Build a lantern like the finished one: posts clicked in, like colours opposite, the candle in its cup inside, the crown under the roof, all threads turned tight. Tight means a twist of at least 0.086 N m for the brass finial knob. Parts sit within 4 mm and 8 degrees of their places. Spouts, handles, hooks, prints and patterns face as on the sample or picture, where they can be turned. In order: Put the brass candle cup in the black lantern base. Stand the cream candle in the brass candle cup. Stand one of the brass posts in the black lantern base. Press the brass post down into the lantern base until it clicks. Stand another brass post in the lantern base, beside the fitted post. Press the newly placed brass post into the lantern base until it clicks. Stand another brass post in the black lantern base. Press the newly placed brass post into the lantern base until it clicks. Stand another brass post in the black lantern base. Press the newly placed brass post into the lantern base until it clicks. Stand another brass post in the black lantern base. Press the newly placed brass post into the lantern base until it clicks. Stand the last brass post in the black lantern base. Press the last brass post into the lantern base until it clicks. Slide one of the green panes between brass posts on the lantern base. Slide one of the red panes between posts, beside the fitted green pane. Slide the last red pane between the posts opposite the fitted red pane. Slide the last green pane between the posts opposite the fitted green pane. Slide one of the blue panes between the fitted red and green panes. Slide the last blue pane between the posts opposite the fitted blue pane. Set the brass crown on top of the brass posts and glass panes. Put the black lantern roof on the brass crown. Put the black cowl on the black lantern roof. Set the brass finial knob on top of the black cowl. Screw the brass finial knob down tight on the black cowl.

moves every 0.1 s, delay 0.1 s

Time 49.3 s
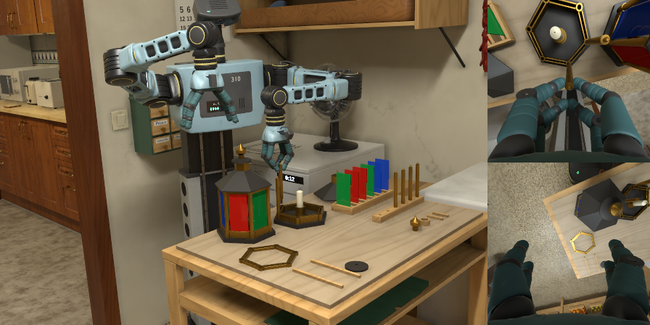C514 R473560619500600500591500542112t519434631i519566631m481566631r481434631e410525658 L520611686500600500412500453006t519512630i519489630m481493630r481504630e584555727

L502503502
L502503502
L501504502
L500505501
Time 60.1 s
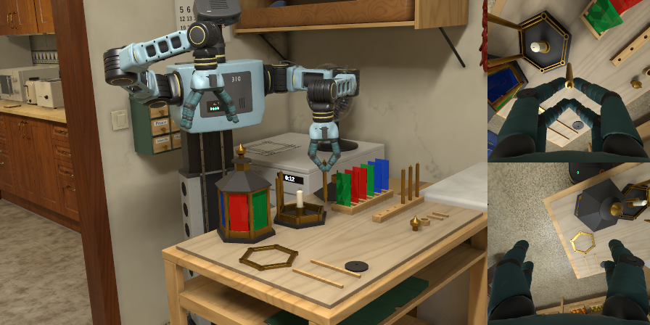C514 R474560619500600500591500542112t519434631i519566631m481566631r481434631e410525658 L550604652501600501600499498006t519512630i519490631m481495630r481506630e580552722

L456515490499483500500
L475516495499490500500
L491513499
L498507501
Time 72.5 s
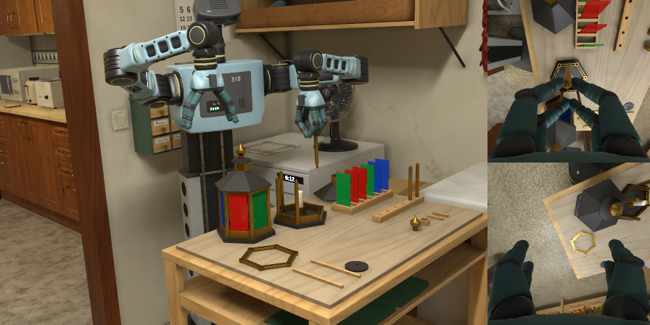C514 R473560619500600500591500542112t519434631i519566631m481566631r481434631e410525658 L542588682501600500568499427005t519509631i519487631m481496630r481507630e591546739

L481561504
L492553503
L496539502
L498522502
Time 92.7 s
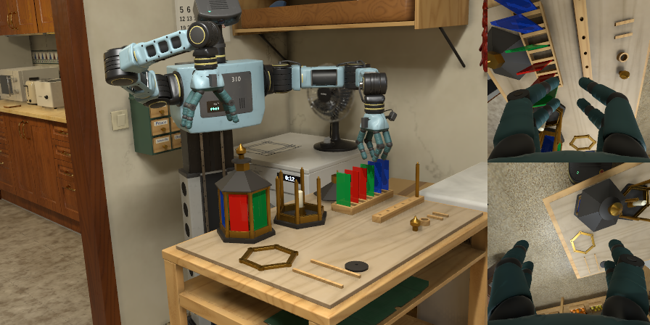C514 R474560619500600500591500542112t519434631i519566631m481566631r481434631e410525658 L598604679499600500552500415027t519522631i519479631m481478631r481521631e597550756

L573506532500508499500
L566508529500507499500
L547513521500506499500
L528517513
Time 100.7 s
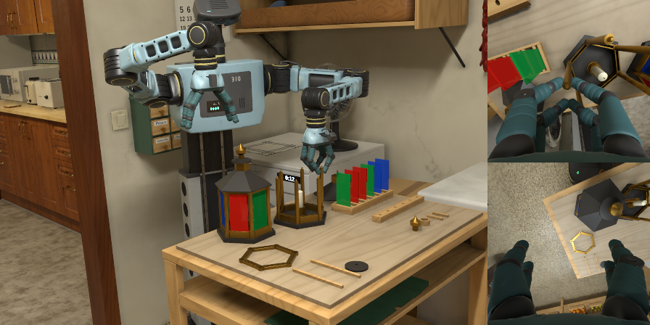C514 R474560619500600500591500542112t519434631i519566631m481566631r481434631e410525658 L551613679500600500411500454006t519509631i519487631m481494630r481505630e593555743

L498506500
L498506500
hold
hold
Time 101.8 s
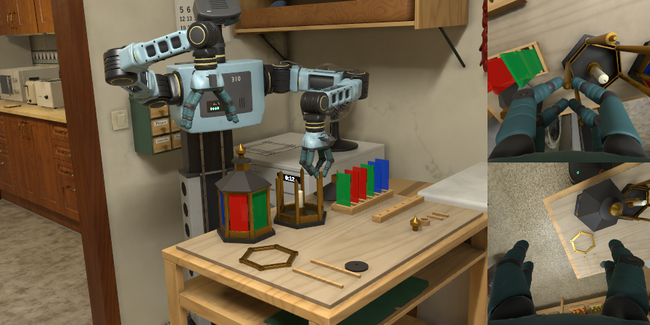C514 R474560619500600500591500542112t519434631i519566631m481566631r481434631e410525658 L550616679500600500411500454010t519511631i519485631m481492630r481507630e593556742

Lt500506500i500494500m500492501r500508501
L500500501i500499500r500507501
Li500502500m500496501
L500501501r500503500
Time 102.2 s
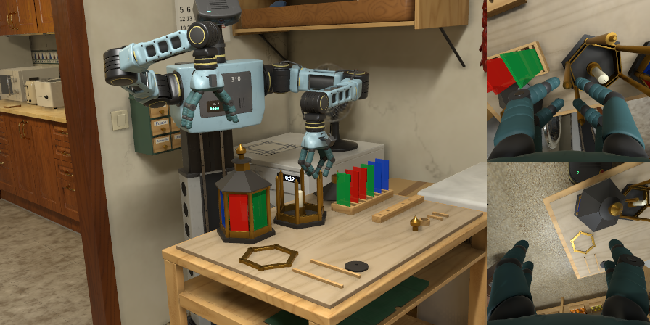C514 R474560619500600500591500542112t519434631i519566631m481566631r481434631e410525658 L550616679500600500411500454020t519517631i519480631m481485631r481515631e593556742

L499503501
L499507501r500501500e499500498
L499511501e499501498
L500515500
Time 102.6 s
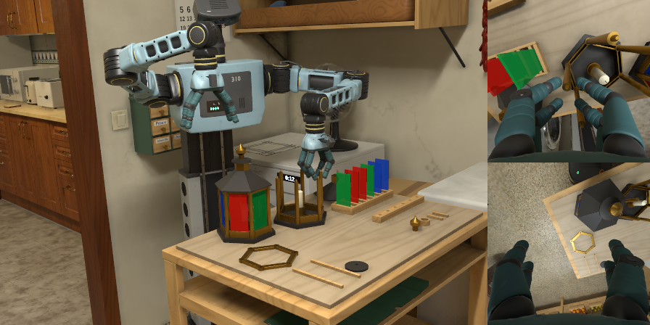C514 R474560619500600500591500542112t519434631i519566631m481566631r481434631e410525658 L550618679500600500411500454019t519517631i519482631m481483631r481517631e593556742

L502517499
L503520497
L505527495
L505530494
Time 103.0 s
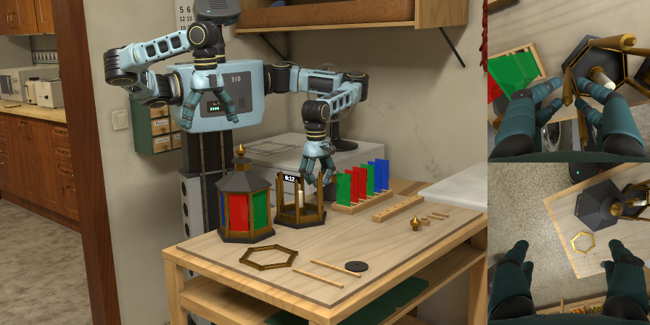C514 R474560619500600500591500542112t519434631i519566631m481566631r481434631e410525658 L551624678500600500411500454019t519517631i519482631m481483631r481517631e592558742

L504527496
L502521499
L500515501
L499512501
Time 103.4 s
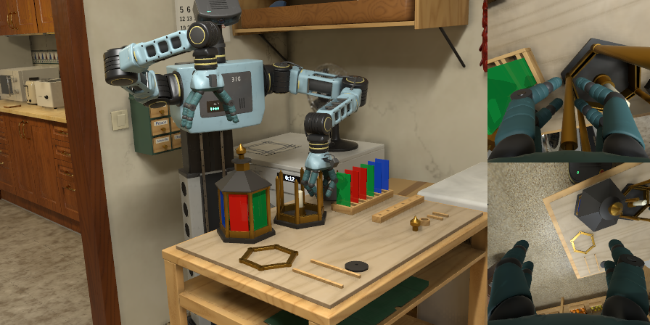C514 R474560619500600500591500542112t519434631i519566631m481566631r481434631e410525658 L552633676500600500411500454019t519517631i519482631m481483631r481517631e591562740

L499510501
L500511501
hold
hold
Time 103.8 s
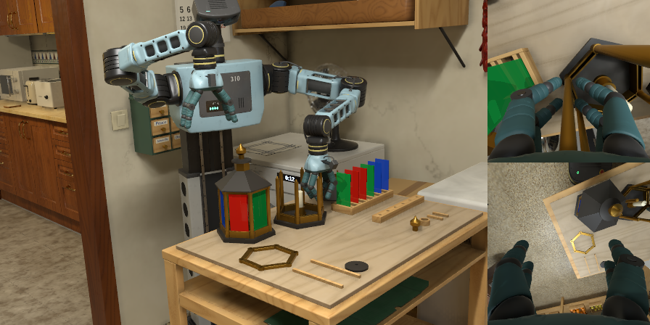C514 R473560619500600500591500542112t519434631i519566631m481566631r481434631e410525657 L552634676500600499411500454019t519517631i519482631m481483631r481517631e591563740

hold
hold
L501501502
L501492502
L500486501
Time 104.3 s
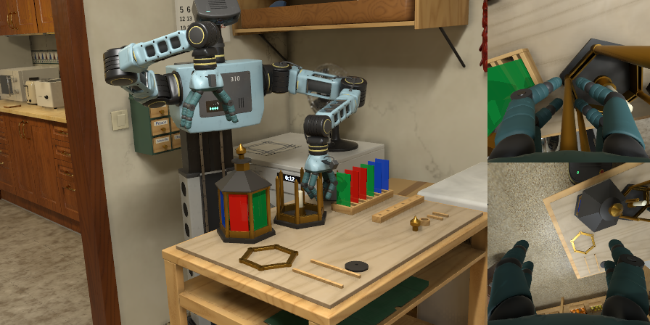C514 R473560619500600500591500542112t519434631i519566631m481566631r481434631e410525657 L552633676500600500411500454019t519517631i519482631m481483631r481517631e591562740

L500478501
L499465502
L499451503
L499438502
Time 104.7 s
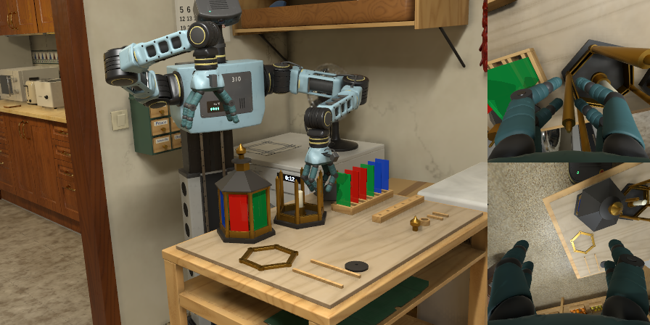C514 R474560619500600500591500542112t519434631i519566631m481566631r481434631e410525658 L552626676500600500411500454019t519517631i519482631m481483631r481517631e592560741

L504435502500498500500
L521449505500491501500
L541471510500483501500e512487527
L552495513500478501500e513493533
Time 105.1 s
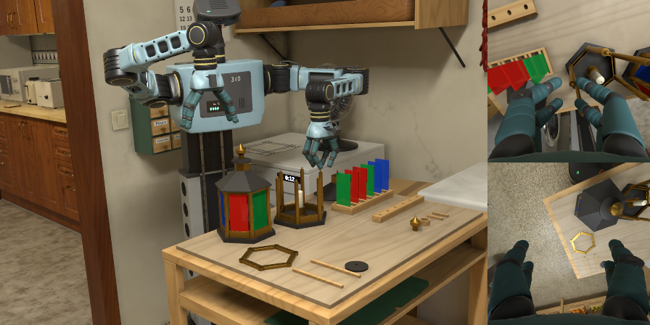C514 R473560619500600500591500542112t519434631i519566631m481566631r481434631e410525658 L555607677500600499414499449019t519517631i519483631m481483631r481517631e593553743

L551511513499479501500e510501531
L536519510500485501500e506504520
L520519506500491500500e503507512
L507513503e501504504
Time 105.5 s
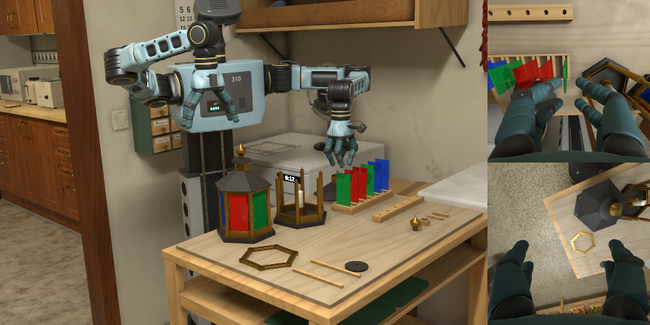C514 R474560619500600500591500542112t519434631i519566631m481566631r481434631e410525658 L571610681498600498427497432019t519517631i519483631m481483631r481517631e597552754

L501506501
hold
hold
hold
L499509501t500495500i500505500m500505500r500496500
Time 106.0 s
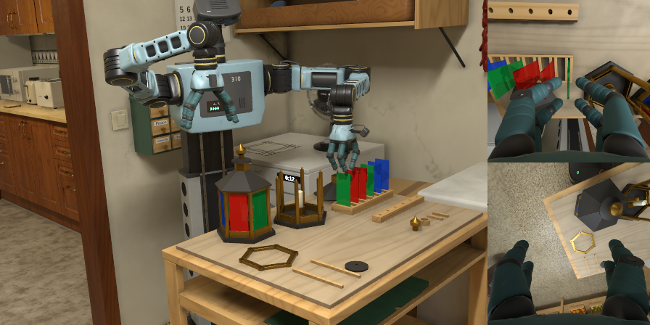C514 R474560619500600500591500542112t519434631i519566631m481566631r481434631e410525658 L572612681499600499429498430019t519517631i519483631m481483631r481517631e597553755

L499518501499501501500
L500522501t500495500i500505500m500506500r500496500
L500519501t500495500i500505500m500506500r500496500
L500513501t500495500i500505500m500506500r500496500
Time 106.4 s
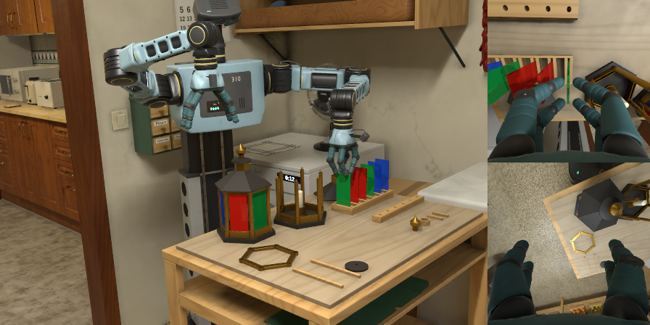C514 R474560619500600500591500542112t519434631i519566631m481566631r481434631e410525658 L572617681498600498428497431008t519512631i519487631m481488631r481513631e597555755

L499507501t500495500i500505500m500506500r500496500
Lt500497500i500505500m500505500r500496500
Lt500501500i500501500m500500499r500495500
Lt500496498i500505498m500506497r500496498
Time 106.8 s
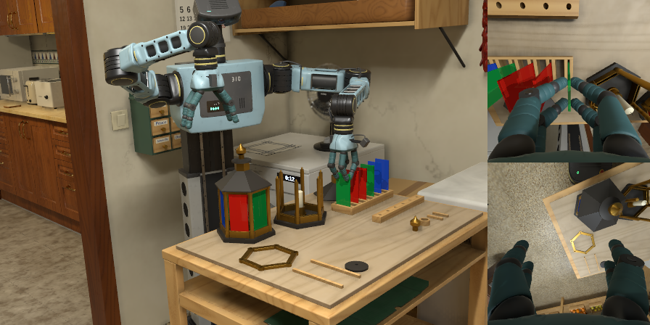C514 R474560619500600500591500542112t519434631i519566631m481566631r481434631e410525658 L571620681498600498428497431001t519509632i519492632m481493632r481510631e597556755

Lt500491496i500512494m500513493r500489494
L500501501t500487494i500519490m500520490r500483491
L500499501t500487494m500520490r500482491
L500493501r500483491
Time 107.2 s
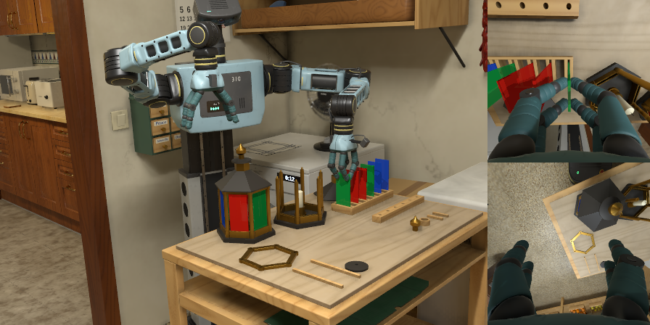C514 R474560619500600500591500542112t519434631i519566631m481566631r481434631e410525658 L572620681498600498428497431000t519508631i519493631m481494631r481508630e597556755

L499483501
L499464501
L499446501500499500500
L497431499500497500500
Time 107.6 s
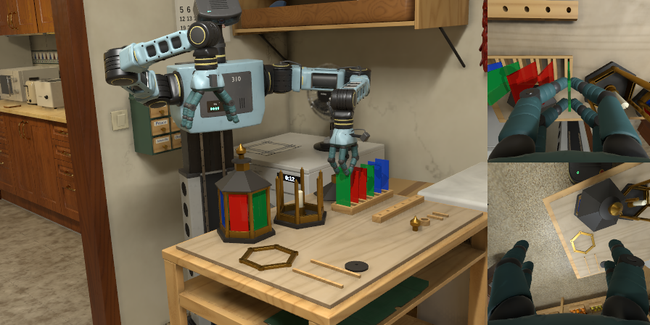C514 R474560619500600500591500542112t519434631i519566631m481566631r481434631e410525658 L572611681498600497428497431000t519507631i519493631m481494631r481509630e597553755

L493424496500494500500
L486424489501487500500
L478427481501479500500e487471465
L467435471501469500500
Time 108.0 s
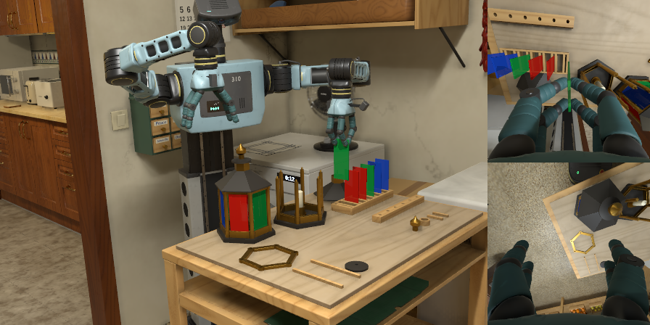C514 R474560619500600500591500542112t519434631i519566631m481566631r481434631e410525658 L568586678498600497438497422000t519507631i519493631m481494631r481509630e596546750

L458443463501460499500
L451455457501452499500
L447467453501448499500e456469445
L448489455501449500500e455476451
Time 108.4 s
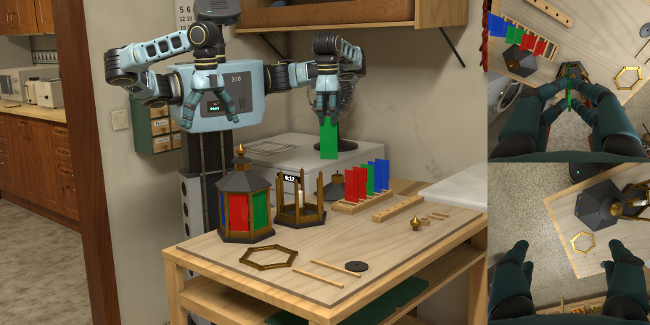C514 R474560619500600500591500542112t519434631i519566631m481566631r481434631e410525658 L554570664500600499483499401000t519507631i519493631m481494631r481509630e585536731

L454512459500453500500e459489458
L467537471500466500500e474507472
L481554482499479500500
L492565493499490501500
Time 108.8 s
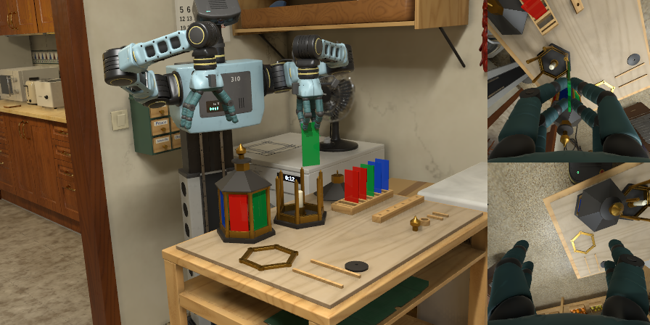C514 R473560619500600500591500542112t519434631i519566631m481566631r481434631e410525658 L542575652500600500525500403000t519507631i519493631m481494631r481509630e576533721

L498569499
L500569502
L500565502
L500552502
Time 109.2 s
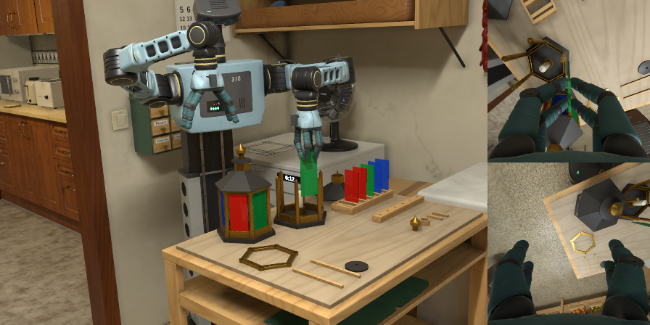C514 R474560619500600500591500542112t519434631i519566631m481566631r481434631e410525658 L541598651500600500530500405000t519507631i519493631m481494631r481509630e576542719

L500537502
L500520502
hold
hold
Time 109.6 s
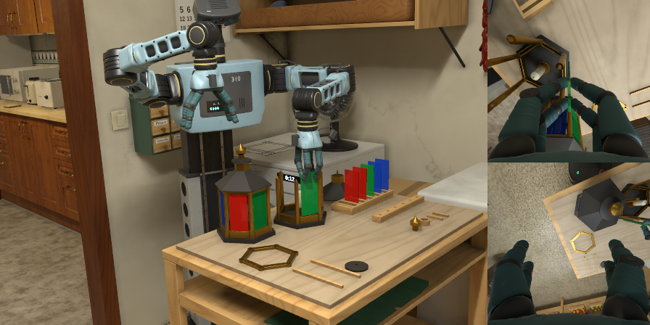C514 R473560619500600500591500542112t519434631i519566631m481566631r481434631e410525658 L541610651499600500530500405000t519507631i519493631m481494631r481509630e577549719

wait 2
L500500502
L500500505500501499500
L499500507
L499499508500502499500
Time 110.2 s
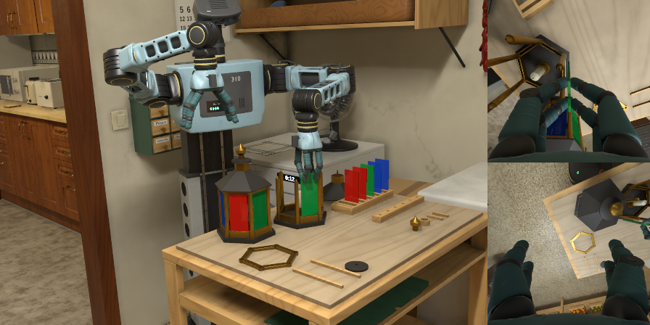C514 R473560619500600500591500542112t519434631i519566631m481566631r481434631e410525658 L541611652500600500530500404000t519507631i519493631m481494631r481509630e577549720

L499499508
L499500509500502500500
L499501508
hold
